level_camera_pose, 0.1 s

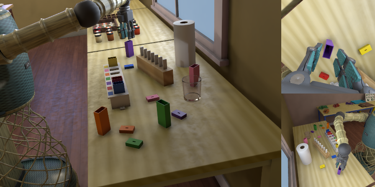R -128 469 1732, 0 100 -1, 76 0 -65, 43. Camera 604, -5 45 89, 99 11 0
R468617683500600499576500435043

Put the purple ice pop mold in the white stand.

R468618683500600500576500435043
